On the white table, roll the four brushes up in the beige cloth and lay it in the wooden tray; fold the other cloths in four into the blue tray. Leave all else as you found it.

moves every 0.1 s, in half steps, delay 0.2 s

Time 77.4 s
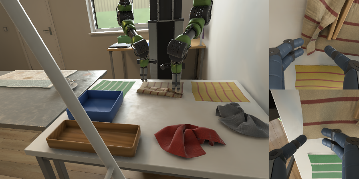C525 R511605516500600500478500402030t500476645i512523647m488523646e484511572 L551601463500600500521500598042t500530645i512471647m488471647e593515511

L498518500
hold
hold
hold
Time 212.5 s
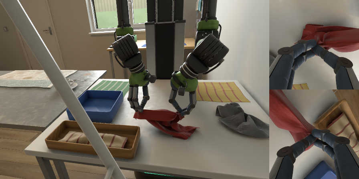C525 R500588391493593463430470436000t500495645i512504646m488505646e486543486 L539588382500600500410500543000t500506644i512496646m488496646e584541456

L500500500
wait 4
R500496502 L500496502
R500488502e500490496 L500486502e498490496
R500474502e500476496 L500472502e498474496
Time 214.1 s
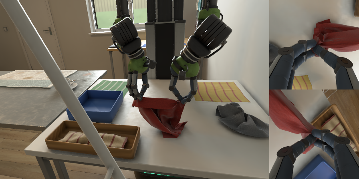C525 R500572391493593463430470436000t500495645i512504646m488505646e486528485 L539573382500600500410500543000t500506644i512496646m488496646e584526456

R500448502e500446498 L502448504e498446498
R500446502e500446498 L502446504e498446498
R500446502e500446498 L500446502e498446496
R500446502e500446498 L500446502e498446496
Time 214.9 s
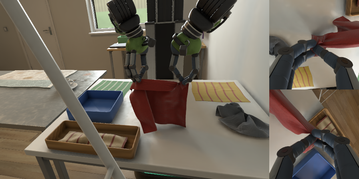C525 R500554391493593463430470436000t500495645i512504646m488505646e486510485 L539555382500600500410500543000t500506644i512496646m488496646e584507456

hold
hold
hold
R502496500
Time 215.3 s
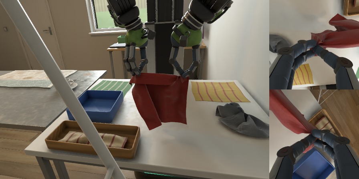C525 R500550391493593463430470436000t500495645i512504646m488505646e486505486 L539551382500600500410500544000t500506644i512496646m488496646e584503456

hold
hold
hold
hold
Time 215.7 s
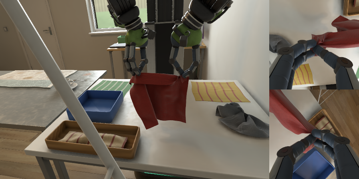C525 R500550391493593463430470436000t500495645i512504646m488505646e486505485 L539550382500600500410500543000t500506644i512496646m488496646e584503456

hold
hold
hold
hold
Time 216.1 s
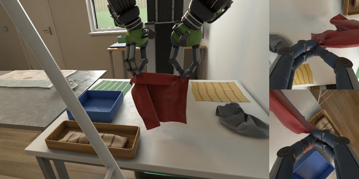C525 R500550391493593463430470436000t500495645i512504646m488505646e486505485 L539550382500600500410500543000t500506644i512496646m488496646e584503456

hold
hold
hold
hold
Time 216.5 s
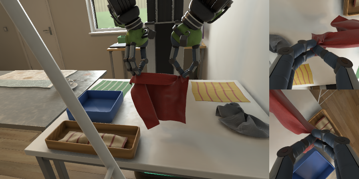C525 R500550391493593463430470436000t500495645i512504646m488505646e486505485 L539550382500600500410500543000t500506644i512496646m488496646e584503456

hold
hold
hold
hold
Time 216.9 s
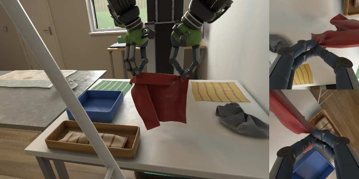C525 R500550391493593463430470436000t500495645i512504646m488505646e486505485 L539550382500600500410500543000t500506644i512496646m488496646e584503456

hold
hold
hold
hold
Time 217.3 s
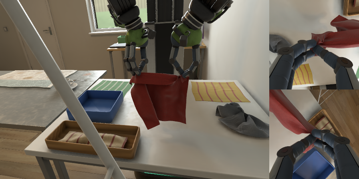C525 R500550391493593463430470436000t500495645i512504646m488505646e486505485 L539550382500600500410500543000t500506644i512496646m488496646e584503456

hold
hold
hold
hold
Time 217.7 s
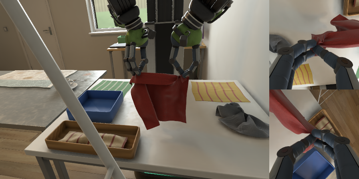C525 R500550391493593463430470436000t500495645i512504646m488505646e486505485 L539550382500600500410500543000t500506644i512496646m488496646e584503456

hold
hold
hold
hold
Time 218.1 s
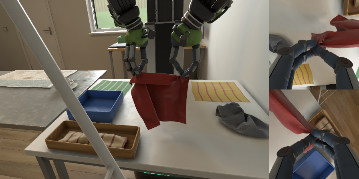C525 R500550391493593463430470436000t500495645i512504646m488505646e486505485 L539550382500600500410500543000t500506644i512496646m488496646e584503456

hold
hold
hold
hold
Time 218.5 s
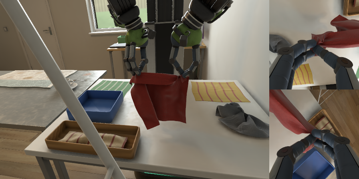C525 R500550391493593463430470436000t500495645i512504646m488505646e486505485 L539550382500600500410500543000t500506644i512496646m488496646e584503456

R500498504500496502500
R498498504497492506500
R496498504497488508500
R496500504495484510500
R496500504495480512500
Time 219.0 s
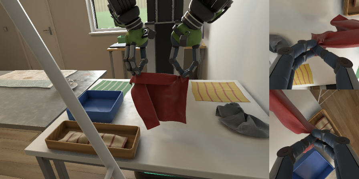C525 R500550391493592463432468434000t500495645i512504646m488505646e486506486 L539550382500600500410500543000t500506644i512496646m488496646e584503456

R496500504495478514500
R494498503495476516500
R494498503492476517500
R494500503492474517500
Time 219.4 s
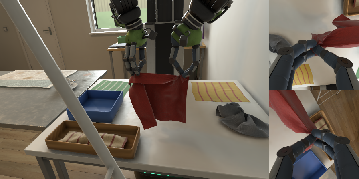C525 R499550391491591459443462428000t500495645i512503646m488505646e487506486 L539550382500600500410500543000t500506644i512496646m488496646e584503456

R491500505492474517500
R491500505494472518500
R492498503494472518500
R492498503494474518500
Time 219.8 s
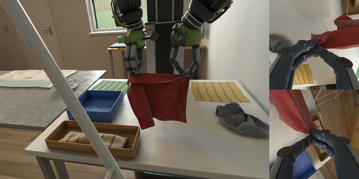C525 R497550391489588454458454422000t500495645i512503646m488505646e487506489 L539550382500600500410500543000t500506644i512496646m488496646e584503456

R502498502500506496500
hold
hold
R500500502
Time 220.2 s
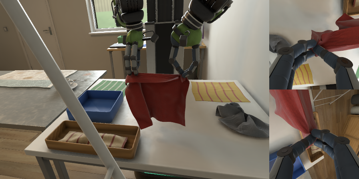C525 R497550391489587451467450420000t500495645i512503646m488505646e487506489 L539550382499600500410500544000t500506644i512496646m488496646e584503456

hold
hold
hold
hold
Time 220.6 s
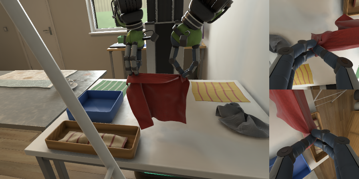C525 R497550391489587452463452421000t500495645i512503646m488505646e487506489 L539550382500600500410500543000t500506644i512496646m488496646e584503456

L500498502
hold
hold
hold
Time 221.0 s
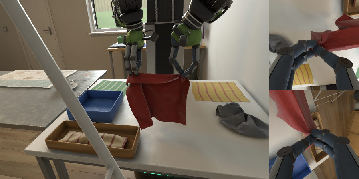C525 R497550391489587452462452421000t500495645i512503646m488505646e487506489 L539550382500600500410500543000t500506644i512496646m488496646e584503456

hold
hold
hold
hold
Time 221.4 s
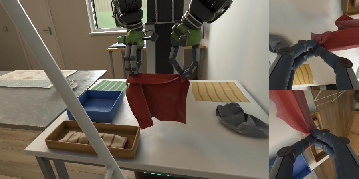C525 R497550391489587452462452421000t500495645i512503646m488505646e487506489 L539550382500600500410500543000t500506644i512496646m488496646e584503456

hold
hold
hold
hold
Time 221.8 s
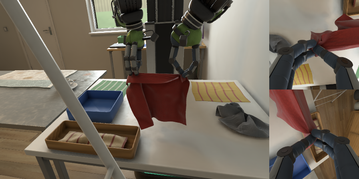C525 R497550391489587452462452421000t500495645i512503646m488505646e487506489 L539550382500600500410500543000t500506644i512496646m488496646e584503456

R501502510500498502500 L503504510
R502508518500496502500 L504508518500498500500
R506514527498494504500 L505512529
R505516533498492504500 L505514533
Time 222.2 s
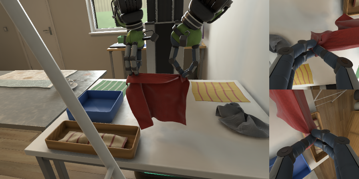C525 R497550392489587452463452420000t500495645i512503646m488505646e487506490 L539551383500600500410500543000t500506644i512496646m488496646e584503457

R507518537496492504500 L507516537500498500500
R506520539496490504500 L508518539500496500500
R508522541495490506500 L508520541
R508524543497488506500 L508522543500496498500
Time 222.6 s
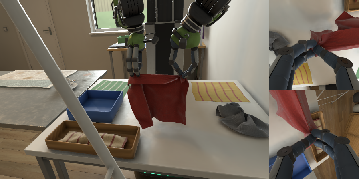C525 R499553398489586450468450420000t500495645i512503646m488505646e486507496 L540554389499600500409499542000t500506644i512496646m488496646e586505462

R508524545500490504500 L508526547
R510526547502492502500 L509526549
R509528551506494503500 L511528551500498500500
R509530551508494503500 L511528551
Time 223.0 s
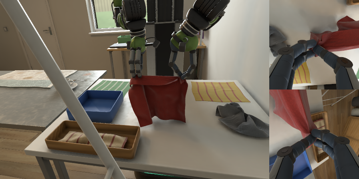C525 R500558405490585449474448418000t500495645i512503646m488505646e485508504 L541558396500600500408500540000t500506644i512496646m488496646e588506470

R509530553508494503500 L511530553
R509530553508494501500 L509530553
R509532555508494501500 L509530555
R509532553508494501500 L511532557500498500500
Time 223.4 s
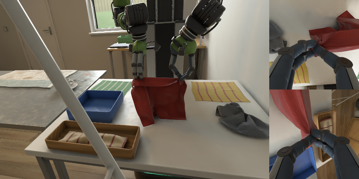C525 R502563414491587452478452415000t500495645i512503646m488505646e484507510 L543563405500600500408500540000t500506644i512496646m488496646e591507478

R509532555508494501500 L511532555
R511530555508494501500 L511532555
R511532555510496501500 L511532555
R509530553510496501500 L511532555
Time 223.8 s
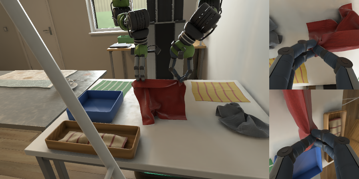C525 R503569423492590456481456412000t500495645i512503646m488505646e482507515 L545569414500600500408500539000t500506644i512496646m488496646e595507486

R509530553510498501500 L511530555
R509530551510498499500 L511530553
R509530551510500499500 L511528551
R509528549510500497500 L509528551
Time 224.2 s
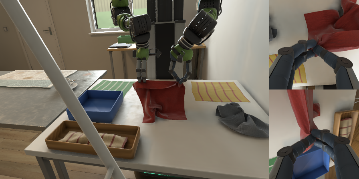C525 R505574432492592461483461410000t500495645i512503646m488505646e481506519 L546574423500600500408500539000t500506644i512496646m488496646e598507494

R508526547510500497500 L508526547
R508524545510500497500 L510526547
R506524543510498499500 L510524543
R506522541510500499500 L508524541
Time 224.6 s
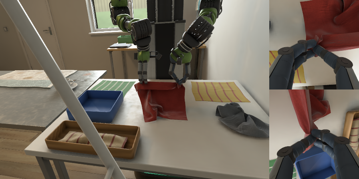C525 R507579440494594467482467408000t500495645i512503646m488505646e479506522 L548579431500600500408500539000t500506644i512496646m488496646e602506500

R507520537508500499500 L507522537
R505518533508500499500 L507520535
R505518531506500499500 L507516531
R504514526506500499500 L506514527
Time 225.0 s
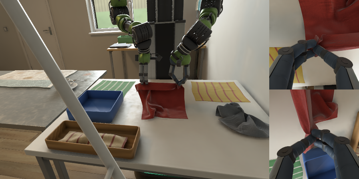C525 R508583446494596472482471406000t500495645i512503646m488505646e478505524 L549583438500600500408500539000t500506644i512496646m488496646e605505504

R502510518 L504508516
R501504508
hold
hold
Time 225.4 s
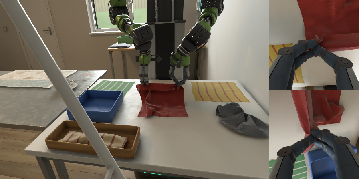C525 R509585450495597475482474405000t500495645i512503646m488505646e477505525 L550585441500600500408500539000t500506644i512496646m488496646e606504506

L500500500
hold
R498502498 L500502500498498500500
R499506494498498502500 L498506498494498501500
R497512488494498501500 L498510496488498501500
R498516482492498501500 L497514492486496503500
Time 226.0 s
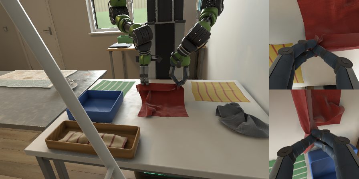C525 R508585449495597475482474405000t500495645i512503646m488505646e478505524 L550585441500600500408500538000t500506644i512496646m488496646e606504507

R496518478490500501500 L495518487482496502500
R496520474490500501500 L496520484482496504500
R495520471490498503500 L494520481480496504500
R493520467488496503500 L494520475477496506500
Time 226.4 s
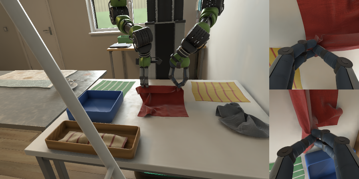C525 R508588446494595470482470406000t500495645i512503646m488505646e478506523 L549588439499600491407502536000t500506644i512496646m488496646e608503508

R493518463486496503500 L493520469475496506500
R494518461486496505500 L491520463473496506500
R494518461486498505500 L492520461473496506500
R494520461486498505500 L492520459473496506500
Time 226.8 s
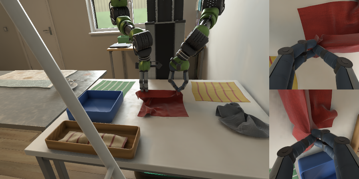C525 R507592440493593463485463409000t500495645i512503646m488505646e479506520 L548591434496597478406504534000t500506644i512496646m488496646e609503508

R494520461486498503500 L492520461475496506500
R493522463486496503500 L491522465475496506500
R493522465486498505500 L493522467475496506500
R493522469486498505500 L493522469475498506500
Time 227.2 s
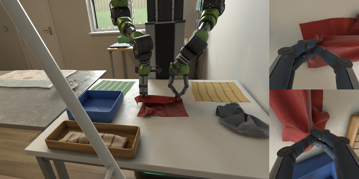C525 R506595433492589456487455412000t500495645i512503646m488505646e481507517 L546595427494593464405506531000t500506644i512496646m488496646e608504506

R495520471486498505500 L493520471477498506500
R494520475488498503500 L494520475479498506500
R496518478490498503500 L496518480483498506500
R496516482492498501500 L498516484486498505500
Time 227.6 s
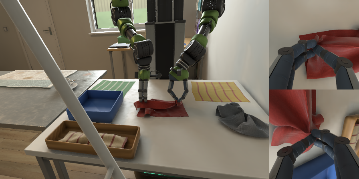C525 R504599427490585448489447416000t500495645i512503646m488505646e482507515 L545599421491587451404506529000t500506644i512496646m488496646e607504504

R497510486494500501500 L497512488488498503500
R499506494496500502500
hold
hold
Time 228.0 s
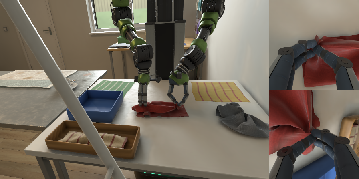C525 R504601423489583445490444418000t500495645i512503646m488505646e482507513 L544601418490582444404506527000t500506644i512496646m488496646e606505503

hold
R500506502506500499500 L502504502506500499500
R498512502512500497500 L502510502514500497500
R498518500521500494500 L502516500522500496500
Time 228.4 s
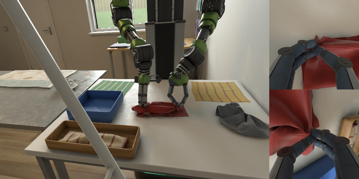C525 R504602423489582445490444418000t500495645i512503646m488505646e483507513 L544602418490582444404506527000t500506644i512496646m488496646e606505502

R498520500525500492500 L504520500527500494500
R500520500531500493500 L504520500531500495500
R500518502533500495500 L504520502533500495500
R502514502533500495500 L502516502533500495500
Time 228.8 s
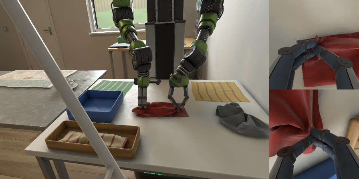C525 R504605424493590456488456411000t500495645i512503646m488505646e485508506 L545605418492590456404505528000t500506644i512496646m488496646e603506499

R501512506531500495500 L504514504531500493500
R499508506527500494500 L502510504527500494500
R499504506522500496500i500481490m500482491 L504508504523500494500t500478487i500517491m500517491
R500502502514500497500t500514491i500490494m500490494 L506504503516500498500t500487492i500509495m500508495
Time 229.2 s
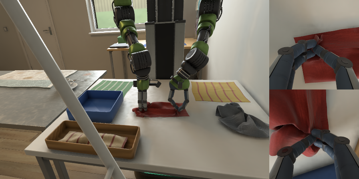C525 R504608424496596473487473405000t500495645i512503646m488505646e487507496 L545608419495596473404503529000t500506644i512496646m488497646e598507493

R500500500510500499500t500496498i500506499m500505499 L510500501510500499500t500505499i500492499m500491499
R500500498t500484500i500517500m500514500 L514498499506500499500t500518501i500486500m500483500
R498498496504500500500t500480501i500519501m500518501 L516498499t500521502i500478501m500479501
R498498496504500498500i500515501 L514498497504500498500i500483502
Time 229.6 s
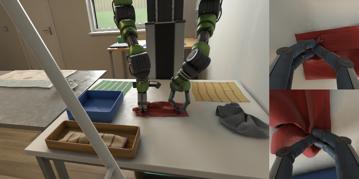C525 R504608424497598481487480403002t500491644i512509646m488510645e488506491 L547609419496598481404502529004t500512644i512491645m488490645e597507491

R498498498t500493501i500507501m500507501 L514498497t500506501i500491501m500492501
R500498498i500502500 Lt500501500
hold
R500498500
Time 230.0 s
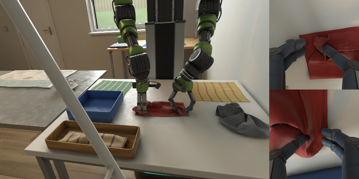C525 R504608424497598483487482402030t500476645i512523647m488523647e488506489 L549608418497598483404502529034t500526646i512475647m488475647e596507490

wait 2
R500488502502506500500 L500498502
R500476502504510498500 L500494500502500500500
R500468502504516498500 L500492500
R500466504504520496500 L502490500504500498500
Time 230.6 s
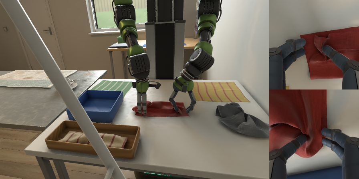C525 R504607423497599483485483403030t500476646i512523647m488523647e488506489 L549608418497598483404502529034t500526645i512475647m488475647e596507490

R500468504504522496500 L502488502504500498500
R500472504504524496500 L502488502504500498500
R500476504504528498500 L502486502504500498500
R498480504502530498500 L502486500504500498500
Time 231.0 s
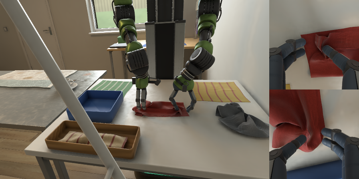C525 R504602424497599486474486405030t500476646i512523647m488523647e487507492 L549607418497599485404502529034t500526645i512475647m488475647e596507490

R497480506502532498500 L502484500504500498500
R499480506502532496500 L502484500504500500500
R499480506502534496500 L502484502506500501500
R499480506502536496500 L502484502
